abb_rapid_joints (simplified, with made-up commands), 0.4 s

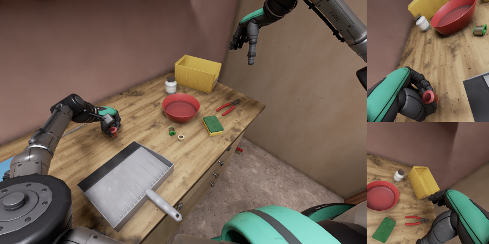R joints 115 13 -68 74 -113 101 -124, 554 11 339, 0 0 -100, 100 0 0, 96, tips 15 -12 123, 21 106 124, 4 106 125, -13 107 122, -28 104 102. L joints -56 113 45 70 134 -46 -48, 575 465 43, 1 1 -100, -86 51 0, 21, tips 15 -28 124, 21 -64 125, 4 -64 125, -12 -59 122, -28 -61 109. Torso joints 250. Camera 91 331 539, 68 -22 -70, -24 -97 6
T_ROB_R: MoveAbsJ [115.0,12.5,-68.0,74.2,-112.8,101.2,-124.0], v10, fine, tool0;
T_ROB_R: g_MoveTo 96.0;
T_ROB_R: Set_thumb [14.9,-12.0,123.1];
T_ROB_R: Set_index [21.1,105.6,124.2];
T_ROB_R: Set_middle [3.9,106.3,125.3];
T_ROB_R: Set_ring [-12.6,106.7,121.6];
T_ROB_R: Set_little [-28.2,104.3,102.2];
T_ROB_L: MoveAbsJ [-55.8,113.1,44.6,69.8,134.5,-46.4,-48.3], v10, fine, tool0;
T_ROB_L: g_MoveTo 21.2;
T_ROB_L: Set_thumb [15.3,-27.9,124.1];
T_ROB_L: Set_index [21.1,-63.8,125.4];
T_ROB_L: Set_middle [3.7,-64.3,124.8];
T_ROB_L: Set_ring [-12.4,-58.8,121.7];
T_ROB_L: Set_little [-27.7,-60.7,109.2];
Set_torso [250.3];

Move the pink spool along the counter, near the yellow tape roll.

T_ROB_L: MoveAbsJ [-43.6,109.8,43.2,83.0,126.7,-52.2,-40.6], v300, fine, tool0;
T_ROB_L: g_MoveTo 6.2;
T_ROB_L: Set_thumb [16.9,-43.0,120.2];
T_ROB_L: Set_index [20.5,-53.9,122.5];
T_ROB_L: Set_middle [4.0,-60.7,123.5];
T_ROB_L: Set_ring [-12.4,-59.6,121.7];
